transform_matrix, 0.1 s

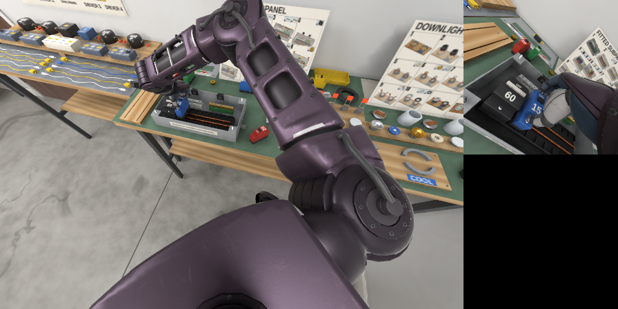R 608 -94 945, 0 0 -100, 71 -71 0, 39, tips 12 12 105, 21 64 106, 5 64 106, -9 36 47, -18 35 43. Base. Camera 108 -34 1379, 41 -23 -88, -50 -87 0
matrix: 0.706 0.708 0.002 0.608 0.708 -0.706 0.001 -0.094 0.002 0.001 -1.000 0.945; gripper: 0.039; thumb: 0.012 0.012 0.105; index: 0.021 0.064 0.106; middle: 0.005 0.064 0.106; ring: -0.009 0.036 0.047; little: -0.018 0.035 0.043
base: 0.000 0.000 0.000

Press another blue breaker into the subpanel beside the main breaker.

matrix: 0.704 0.710 0.003 0.608 0.710 -0.704 0.000 -0.094 0.002 0.002 -1.000 0.945; gripper: 0.024; thumb: 0.013 0.026 0.103; index: 0.020 0.055 0.104; middle: 0.005 0.058 0.104
